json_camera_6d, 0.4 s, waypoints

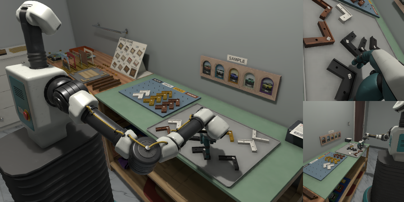R 249 219 1069, 5 86 50, 2 -51 86, 83, tips 15 -2 124, 23 96 125, 6 96 125, -10 40 66, -21 39 60. Base. Camera 754, -6 -88 -47
{"arm": {"position": [0.249, 0.219, 1.069], "rotation": [-0.998, 0.034, 0.046, 0.023, -0.505, 0.863], "gripper": 0.083, "thumb": [0.015, -0.002, 0.124], "index": [0.023, 0.096, 0.125], "middle": [0.006, 0.096, 0.125], "ring": [-0.010, 0.040, 0.066], "little": [-0.021, 0.039, 0.060]}, "base": [0.000, 0.000, 0.000]}

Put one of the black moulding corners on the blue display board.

{"arm": {"position": [0.250, 0.235, 1.077], "rotation": [-0.998, 0.036, 0.047, 0.023, -0.505, 0.863], "gripper": 0.073, "thumb": [0.015, 0.004, 0.124], "index": [0.023, 0.091, 0.125], "middle": [0.006, 0.091, 0.125], "ring": [-0.010, 0.040, 0.066], "little": [-0.021, 0.039, 0.060]}, "base": [0.000, 0.000, 0.000]}
